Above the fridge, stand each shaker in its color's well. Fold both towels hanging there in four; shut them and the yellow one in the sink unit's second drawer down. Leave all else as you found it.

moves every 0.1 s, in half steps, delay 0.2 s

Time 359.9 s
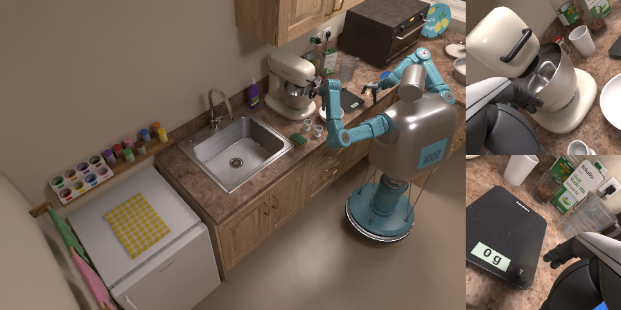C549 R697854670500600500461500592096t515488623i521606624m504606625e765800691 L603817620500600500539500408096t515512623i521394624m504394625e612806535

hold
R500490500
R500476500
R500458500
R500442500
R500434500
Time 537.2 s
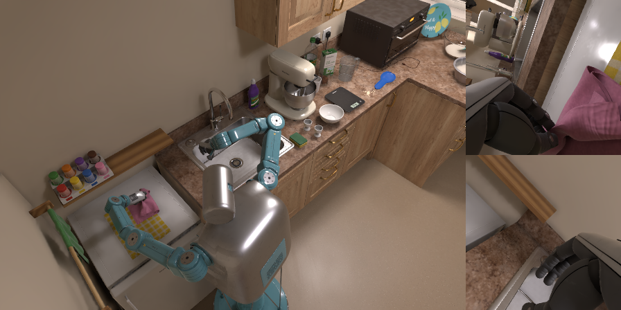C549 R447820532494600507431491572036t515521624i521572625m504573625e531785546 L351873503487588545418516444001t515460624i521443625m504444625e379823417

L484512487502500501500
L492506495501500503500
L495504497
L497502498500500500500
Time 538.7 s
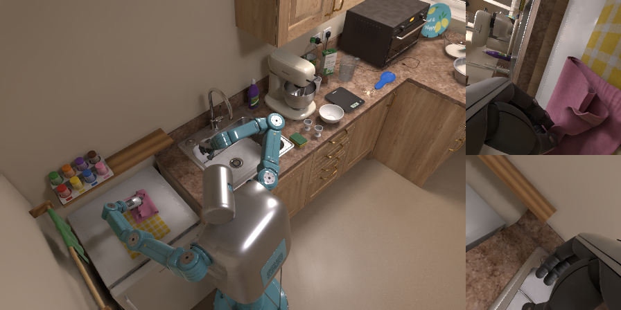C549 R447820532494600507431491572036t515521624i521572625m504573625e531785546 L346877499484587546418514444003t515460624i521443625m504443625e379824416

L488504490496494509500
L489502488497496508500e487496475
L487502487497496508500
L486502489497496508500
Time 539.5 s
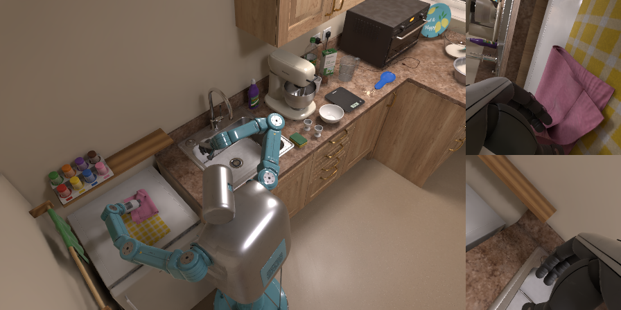C549 R447820532494600507431491572036t515521624i521572625m504573625e531785546 L339879494469586541421501438029t515475624i521431625m504431626e374825406

L487500487498496506500
L486502489498496506500
L486500489498496506500
L486500489498496506500
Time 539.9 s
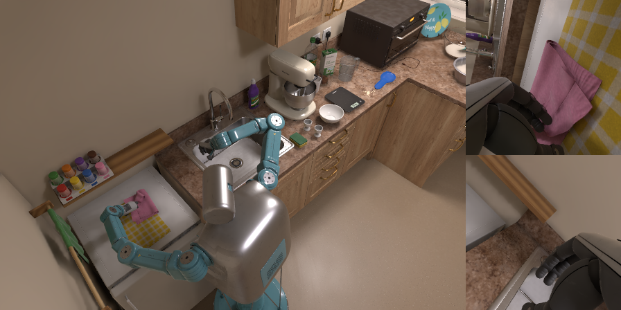C549 R447820532494600507431491572036t515521624i521572625m504573625e531785546 L336879491464585539423497436029t515475624i521431625m504431626e373825402

L486498489500496507500
L491494492500496504500
L495490492499494502500
L498484496499494502500
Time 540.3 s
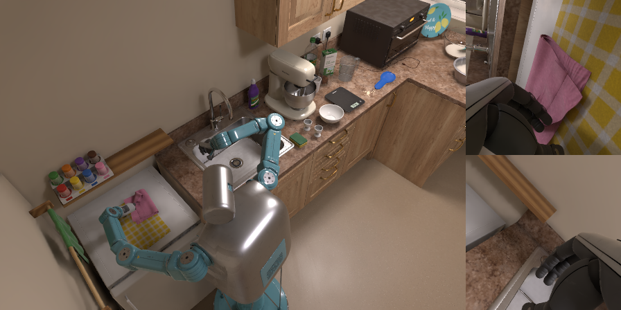C549 R447820532494600507431491572036t515521624i521572625m504573625e531785546 L333878489458583538425493434029t515475624i521431625m504431626e372825399

L500482496498494499500
L500480496498494499500
L501480498498494499500
L501480498500492500500
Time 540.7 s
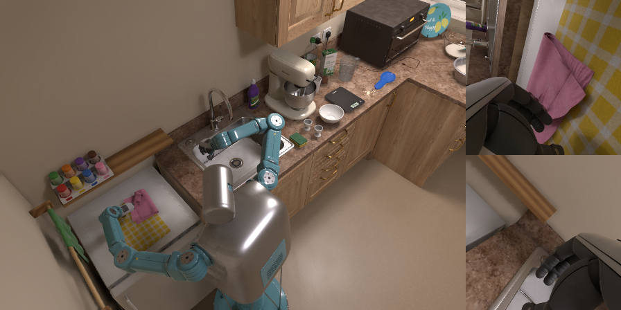C549 R447820532494600507431491572036t515521624i521572625m504573625e531785546 L332876487456583535429492431029t515475624i521431625m504431626e371823396

L502480497500492500500
L500480496498494499500
L499480497498494499500
L501482498499494497500e494482494
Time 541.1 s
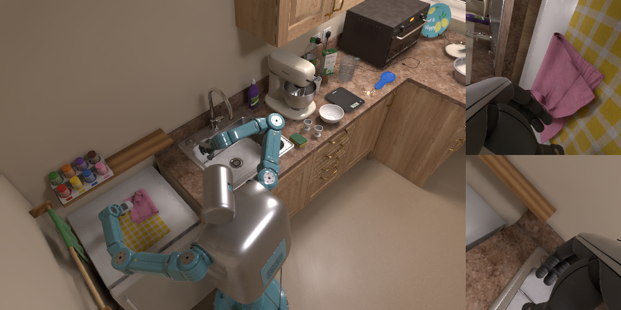C549 R447820532494600507431491572036t515521624i521572625m504573625e531785546 L332871487455583532432491427029t515475624i521431625m504431626e370821394

L502482497499494497500
L502482497500494500500
L501486498500494500500
L498488499
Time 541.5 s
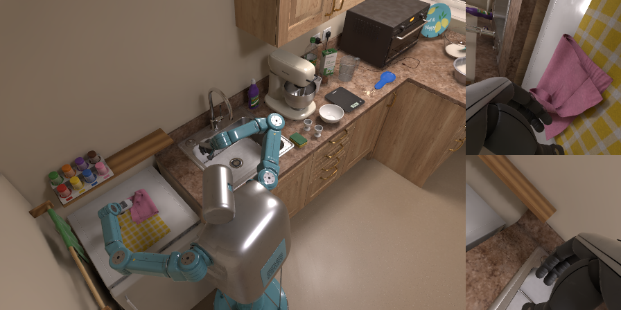C549 R447820532494600507431491572036t515521624i521572625m504573625e531785546 L333867486454584529436492424029t515475624i521431625m504431626e368818392

L498492499498498499500
hold
hold
hold
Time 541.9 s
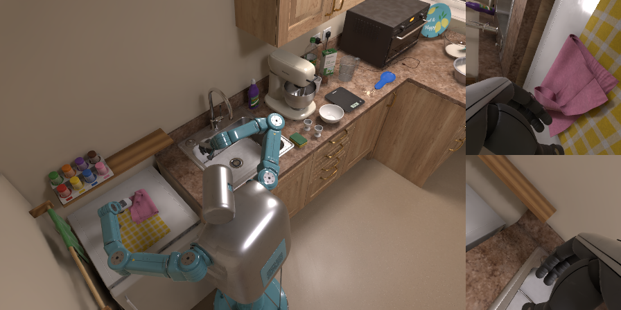C549 R447820532494600507431491572036t515521624i521572625m504573625e531785546 L332865485454584528438491422029t515475624i521431625m504431626e368816391

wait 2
L507500507t500505500i500495500m500495500
L516500515499498502500t500511500i500489500m500490500
L524500525t500515500i500485500m500485500
L532502532499498502500t500517500i500483500m500483500
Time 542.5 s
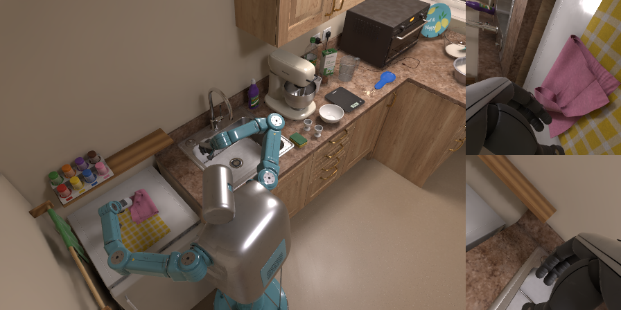C549 R447820532494600507431491572036t515521624i521572625m504573625e531785546 L334865486454584527438491422035t515478625i521428625m504428626e368816392

L537502536499498502500t500514500i500487500m500487500
L535502537498498503500t500508500i500493500
L535500537
L535500537497498501500
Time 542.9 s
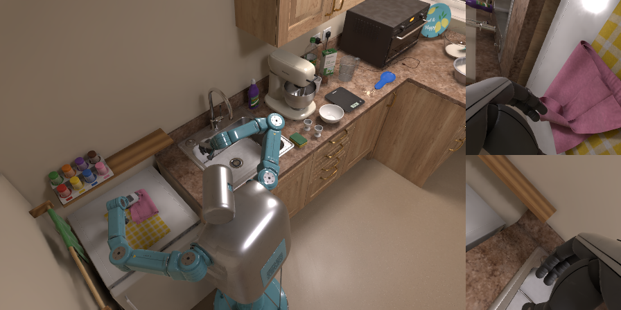C549 R447820532494600507431491572036t515521624i521572625m504573625e531785546 L340865493452584525440489421072t515496625i521409625m504409626e369816396

L537502536497498501500
L537504536498498503500e508490532
L535506534
L530508531497498501500
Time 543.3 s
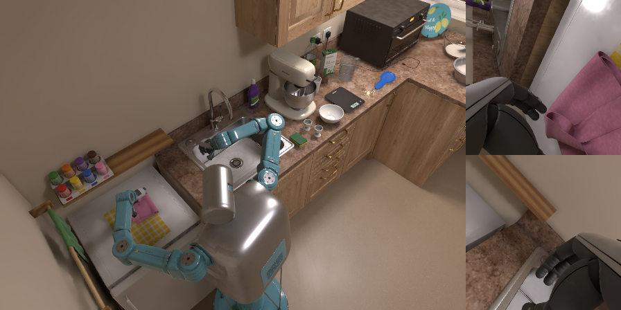C549 R447820532494600507431491572036t515521624i521572625m504573625e531785546 L348865501450584523441487420075t515498625i521408625m504408626e370815402

L519522522
L509534513
L502540504
L499536502
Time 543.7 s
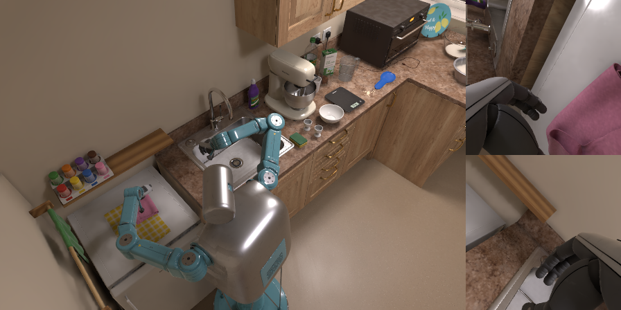C549 R447820532494600507431491572036t515521624i521572625m504573625e531785546 L353869506450584521442485420075t515498625i521408625m504408626e373815408

L497528501
L500518500
L500510500
hold
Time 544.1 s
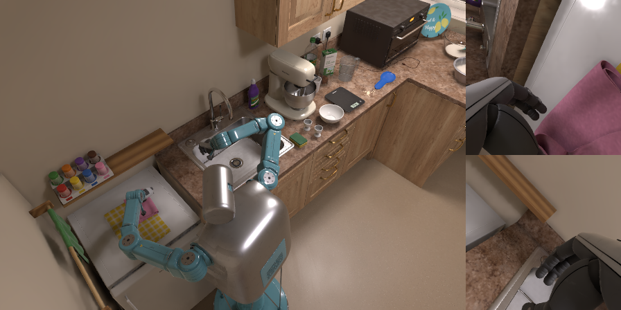C549 R447820532494600507431491572036t515521624i521572625m504573625e531785546 L353876507450584521442485420075t515498625i521408625m504408626e374819410

hold
hold
L494498498501498503500
L486498496
L477500495502494504500
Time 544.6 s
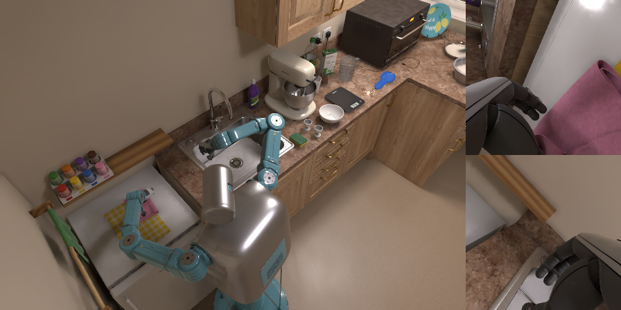C549 R447820532494600507431491572036t515521624i521572625m504573625e531785546 L353877507449584521442485420075t515498625i521408625m504408626e374820410

L471500493503492502500
L468500491503490502500
L467500493502490504500
L467500493502490504500
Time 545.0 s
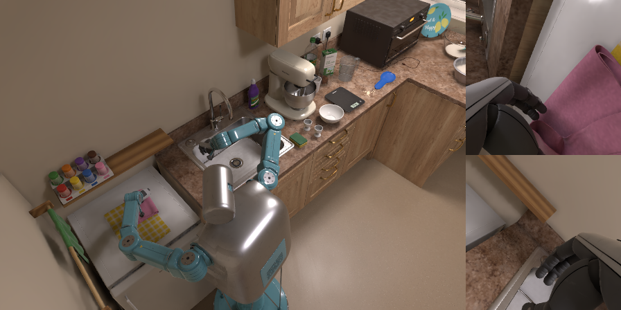C549 R447820532494600507431491572036t515521624i521572625m504573625e531785546 L348876505447582520446486417075t515498625i521408625m504408626e374820409

L468498494504492505500
L468498491504492505500
L468500491502490504500e497492498
L467500493502490504500
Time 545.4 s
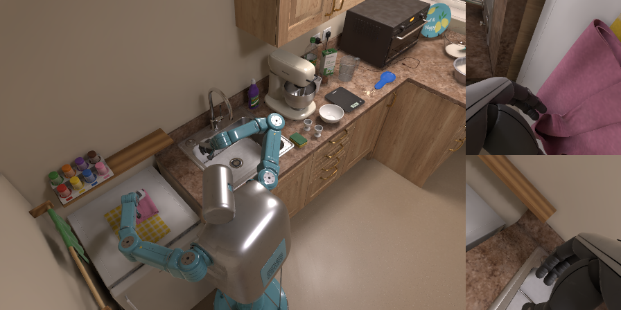C549 R447820532494600507431491572036t515521624i521572625m504573625e531785546 L341876504443580518452486413075t515498625i521408625m504408626e374820408

L467498493501492506500
L468498491502492504500
L469498492502490504500
L467498493502490504500
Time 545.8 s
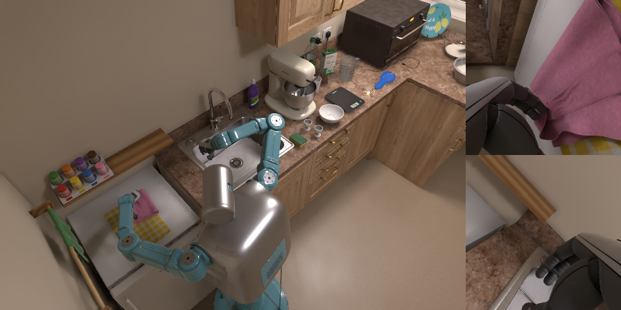C549 R447820532494600507431491572036t515521624i521572625m504573625e531785546 L333876502439578516459486410075t515498625i521408625m504408626e373819408

L468498494502492504500
L467498493502492504500
L468498491501492506500
L470496490501492506500
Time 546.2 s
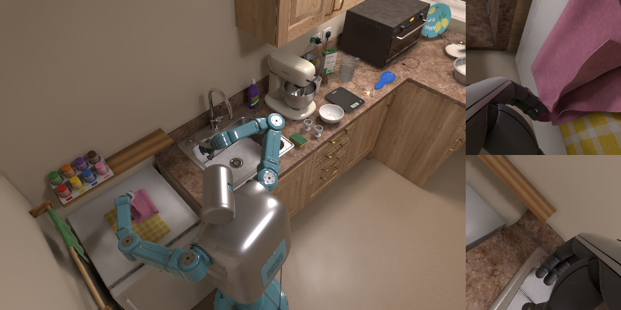C549 R447820532494600507431491572036t515521624i521572625m504573625e531785546 L326875500436576513465487407075t515498625i521408625m504408626e374819408

L473494490502492504500
L482484488
L490476482
L494474480
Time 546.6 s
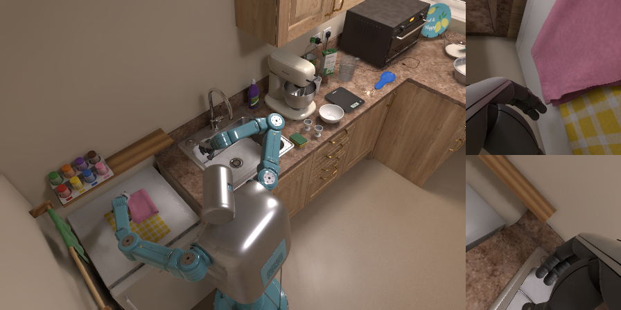C549 R447820532494600507431491572036t515521624i521572625m504573625e531785546 L320874498434574510471487405075t515498625i521408625m504408626e374819409

L495474478
L496474483
L497478486
L498486489
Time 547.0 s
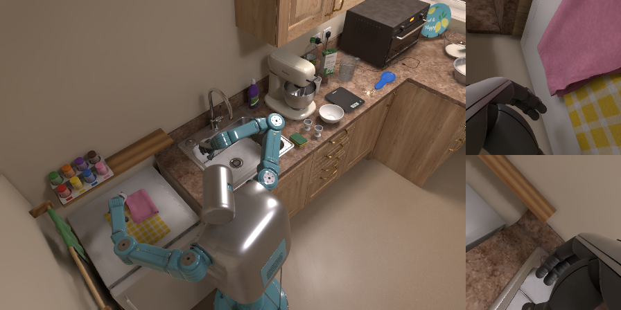C549 R447820532494600507431491572036t515521624i521572625m504573625e531785546 L319868494433574510471487405075t515498625i521408625m504408626e371816404

L498490492
hold
hold
hold
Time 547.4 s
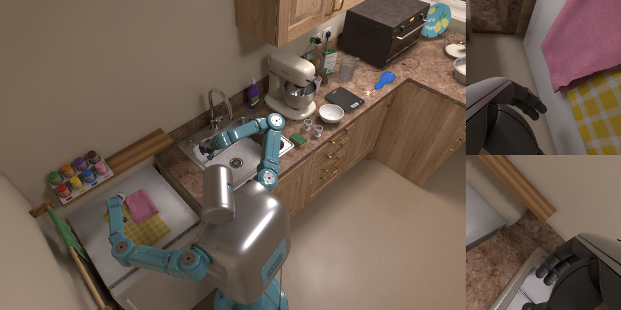C549 R447820532494600507431491572036t515521624i521572625m504573625e531785546 L318865492433574510471487405075t515498625i521408625m504408626e370815401

hold
R499502494494502501500
R497506486487502501500
R495510475479504503500
R494512465471508505500
R492512454462512507500e498496499
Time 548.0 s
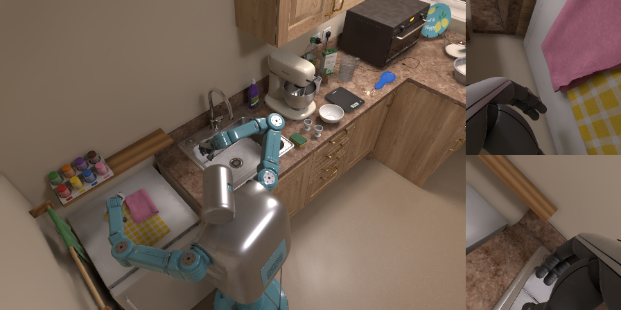C549 R447820531494600502432494573036t515521624i521572625m504573625e531785546 L318865492433574510471487405075t515498625i521408625m504408626e370815400

R490510446452516507500e501494498
R489506436442522505500e496498500
R490502427434526503500e496504502
R490494420426530500500e496500500
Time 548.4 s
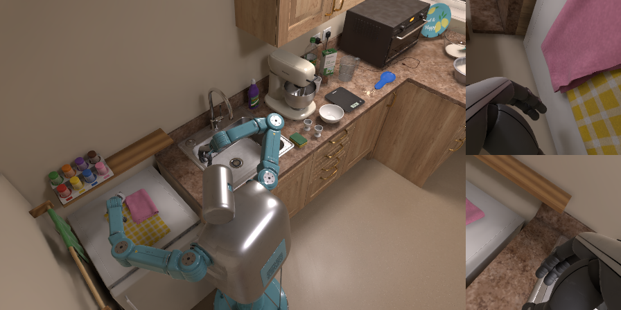C549 R445822520488596476438511578036t515521624i521572625m504573625e531785546 L318865492433574510471487405075t515498625i521408625m504408626e370815400

R488482416419536496500e497498501
R486470415413544491500e494502501
R484458418405548484500e497500501 L500498500
R481444426399552475500
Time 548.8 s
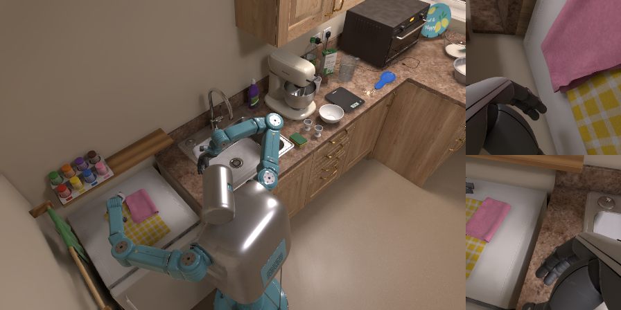C549 R442820502477572434456552573036t515521624i521572625m504573625e530785546 L318865492433574510471487405075t515498625i521408625m504408626e370815400

R477432435395556468500
R473424447391558458500e496502502
R469420463388558449500e493500500
R464418482386556441500e494502501
